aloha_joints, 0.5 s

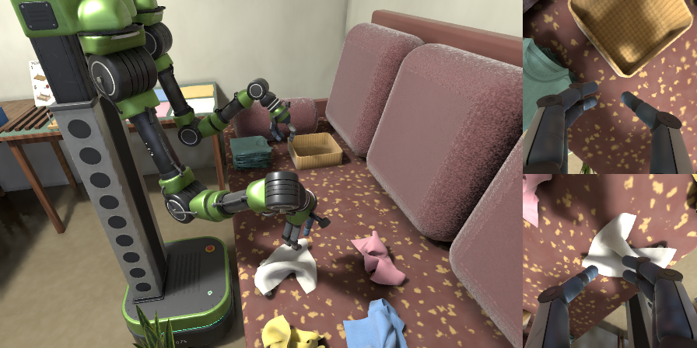R joints 40 14 107 48 -107 121, 482 -438 835, 4 10 -99, -76 -65 -9, 33, tips 0 -25 145, 12 25 146, -12 25 147. L joints -14 8 120 10 -83 147, 552 112 864, 23 16 -96, 71 -70 5, 33, tips 0 25 145, 12 -25 146, -12 -25 146. Torso joints 519. Base. Camera 322 -1043 1454, 9 83 -55, 99 -14 -5
[-0.249, 0.134, 2.101, 0.168, -1.457, 2.565, 0.26, 0.000, 0.025, 0.145, 0.012, -0.025, 0.146, -0.012, -0.025, 0.146, 0.699, 0.251, 1.864, 0.835, -1.873, 2.111, 0.26, 0.000, -0.025, 0.145, 0.012, 0.025, 0.146, -0.012, 0.025, 0.147, 0.519, 0.000, 0.000, 0.000]

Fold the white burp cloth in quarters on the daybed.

[-0.441, 0.271, 1.841, 0.202, -1.357, 2.517, 0.23, 0.000, 0.024, 0.145, 0.012, -0.023, 0.146, -0.012, -0.023, 0.146, 0.758, 0.298, 1.714, 0.761, -1.906, 1.661, 0.23, 0.000, -0.024, 0.146, 0.012, 0.023, 0.147, -0.012, 0.023, 0.147, 0.519, 0.000, 0.000, 0.000]
